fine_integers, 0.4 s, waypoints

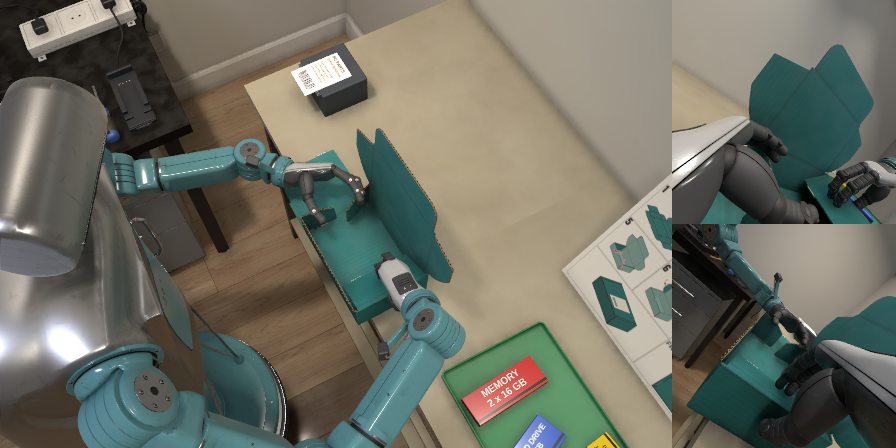R 501 -126 61, 3 27 -96, 10 96 27, 41, tips 15 18 125, 21 73 126, 4 75 126. L 491 60 78, 3 -100 -8, -99 -2 -11, 69, tips 19 -6 125, 21 -90 126, 5 -90 125. Base. Camera 267 -524 1209, 16 44 -89, 90 -44 -6
50149,-12556,6087,1686,30895,4256,4066,1513,1799,12453,2106,7265,12594,411,7465,12554,49072,5981,7818,12405,-13391,12677,6868,1863,-628,12461,2090,-9006,12569,544,-8985,12526,0,0,0

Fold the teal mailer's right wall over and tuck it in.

50035,-12926,4147,572,31415,219,2939,1510,2472,12353,2108,6571,12404,407,7205,12457,49072,6028,7406,12435,-13346,12642,7033,1516,-434,12426,2082,-8952,12565,370,-9013,12529,-5,-10,1
